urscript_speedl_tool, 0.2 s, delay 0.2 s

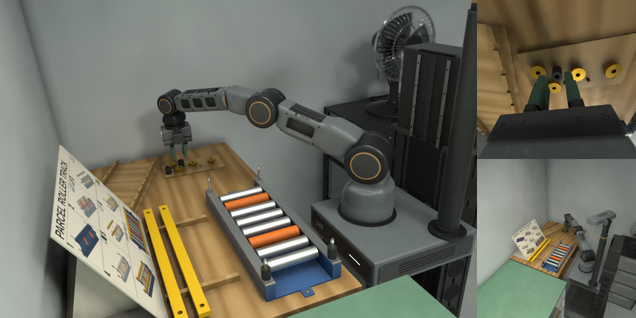R -248 556 1290, -1 100 7, 96 -1 29, 29. Base. Camera 616, -3 42 91, 100 8 0

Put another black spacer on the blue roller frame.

speedl(in_tool([-0.001, 0.003, 0.035, 0.00, 0.00, 0.00]), a=5)
rq_move(178)
set_base([0.000, 0.000, 0.00])
